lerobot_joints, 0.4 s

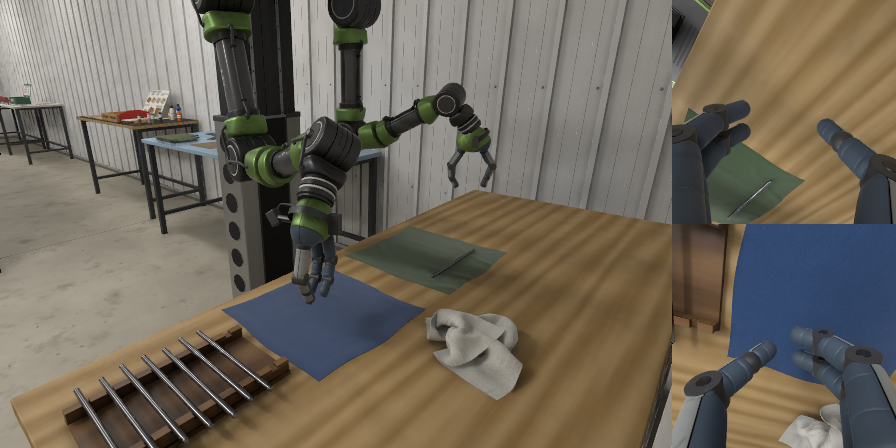R joints 13 9 99 -35 -83 -127, 532 -393 946, 2 -4 -100, -35 94 -4, 13, tips 0 -15 146, 12 14 146, -12 14 146. L joints 7 -7 125 -18 -81 -155, 450 297 983, 0 0 -100, 82 57 0, 60, tips 0 39 146, 12 -38 147, -12 -38 147. Torso joints 718. Base. Camera 980 -808 1279, -65 68 -34, 73 69 -1
{"right_j1.pos": 12.9, "right_j2.pos": 8.9, "right_j3.pos": 99.4, "right_j4.pos": -34.6, "right_j5.pos": -82.9, "right_j6.pos": -126.8, "right_grip.pos": 10, "right_thumb_x.pos": 0.0, "right_thumb_y.pos": -15.5, "right_thumb_z.pos": 145.6, "right_index_x.pos": 11.5, "right_index_y.pos": 14.3, "right_index_z.pos": 146.4, "right_middle_x.pos": -11.5, "right_middle_y.pos": 14.2, "right_middle_z.pos": 146.4, "left_j1.pos": 6.6, "left_j2.pos": -7.3, "left_j3.pos": 124.6, "left_j4.pos": -18.0, "left_j5.pos": -81.0, "left_j6.pos": -154.6, "left_grip.pos": 47, "left_thumb_x.pos": 0.0, "left_thumb_y.pos": 39.0, "left_thumb_z.pos": 145.7, "left_index_x.pos": 11.5, "left_index_y.pos": -37.9, "left_index_z.pos": 146.8, "left_middle_x.pos": -11.5, "left_middle_y.pos": -37.9, "left_middle_z.pos": 146.8, "t1.pos": 718.0, "forward.pos": 0.0, "left.pos": 0.0, "turn_left.pos": 0.0}

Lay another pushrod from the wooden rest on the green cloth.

{"right_j1.pos": 23.7, "right_j2.pos": 12.4, "right_j3.pos": 91.7, "right_j4.pos": -39.0, "right_j5.pos": -81.3, "right_j6.pos": -120.1, "right_grip.pos": 10, "right_thumb_x.pos": 0.0, "right_thumb_y.pos": -15.4, "right_thumb_z.pos": 145.6, "right_index_x.pos": 11.5, "right_index_y.pos": 14.4, "right_index_z.pos": 146.3, "right_middle_x.pos": -11.5, "right_middle_y.pos": 14.3, "right_middle_z.pos": 146.3, "left_j1.pos": 6.6, "left_j2.pos": -7.3, "left_j3.pos": 124.6, "left_j4.pos": -18.0, "left_j5.pos": -81.0, "left_j6.pos": -154.6, "left_grip.pos": 47, "left_thumb_x.pos": 0.0, "left_thumb_y.pos": 39.2, "left_thumb_z.pos": 145.7, "left_index_x.pos": 11.5, "left_index_y.pos": -37.8, "left_index_z.pos": 146.9, "left_middle_x.pos": -11.5, "left_middle_y.pos": -37.8, "left_middle_z.pos": 146.9, "t1.pos": 717.9, "forward.pos": 0.0, "left.pos": 0.1, "turn_left.pos": 0.0}
